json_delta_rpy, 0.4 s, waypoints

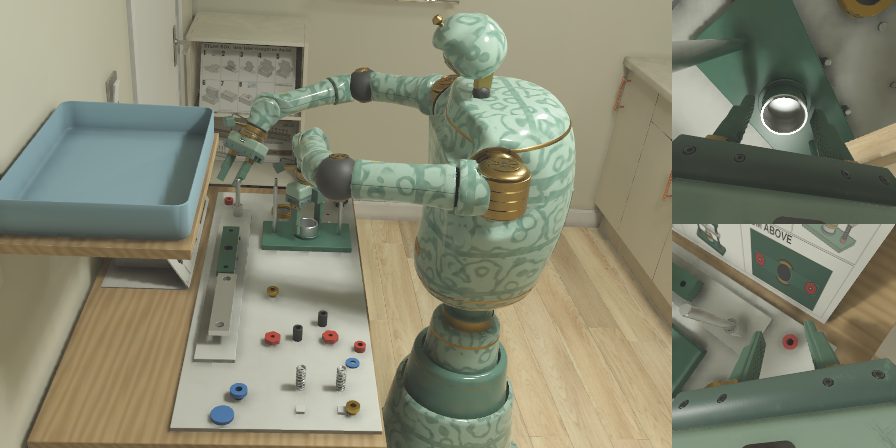R 615 -282 82, 43 44 -79, 71 -70 0, 48. L 410 -110 55, 0 0 -100, -71 -71 0, 68. Base. Camera 474 1469 964, -7 -86 -50, -100 5 7

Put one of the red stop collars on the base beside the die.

{"right": {"position": {"x": -0.6, "y": -0.2, "z": -3.7}}, "left": {"position": {"x": -0.2, "y": -0.5, "z": 6.3}, "rotation": {"roll": -0.2, "pitch": 0.2, "yaw": -0.1}}, "base": {"forward": 0.3, "left": -0.2, "turn_left": 0.0}}
